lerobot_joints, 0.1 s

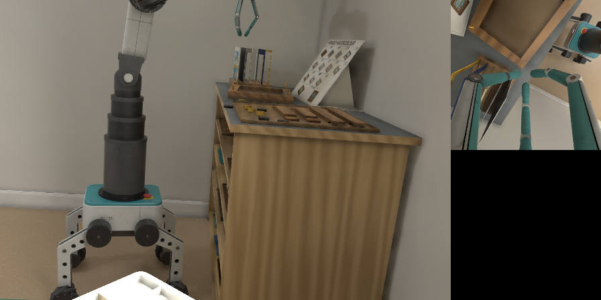R joints 124 -7 -100 65 -59 90 79, 485 219 1058, 0 0 -100, -98 17 0, 20, tips 0 -16 200, 14 8 200, -14 8 200. Torso joints 271. Base. Camera -32 -1728 1016, 24 94 -23, 97 -22 8
{"j1.pos": 124.1, "j2.pos": -6.8, "j3.pos": -100.5, "j4.pos": 64.6, "j5.pos": -59.4, "j6.pos": 90.5, "j7.pos": 78.8, "grip.pos": 11, "thumb_x.pos": 0.0, "thumb_y.pos": -16.1, "thumb_z.pos": 199.8, "index_x.pos": 14.5, "index_y.pos": 8.1, "index_z.pos": 199.6, "middle_x.pos": -14.4, "middle_y.pos": 8.0, "middle_z.pos": 199.8, "t1.pos": 271.4, "forward.pos": 0.0, "left.pos": 0.0, "turn_left.pos": 0.0}

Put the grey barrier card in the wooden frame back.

{"j1.pos": 123.9, "j2.pos": -7.8, "j3.pos": -100.7, "j4.pos": 63.3, "j5.pos": -59.3, "j6.pos": 90.7, "j7.pos": 78.6, "grip.pos": 11, "thumb_x.pos": 0.0, "thumb_y.pos": -16.0, "thumb_z.pos": 199.8, "index_x.pos": 14.8, "index_y.pos": 8.4, "index_z.pos": 198.9, "middle_x.pos": -14.4, "middle_y.pos": 7.8, "middle_z.pos": 199.8, "t1.pos": 271.4, "forward.pos": 4.9, "left.pos": 14.6, "turn_left.pos": 0.0}
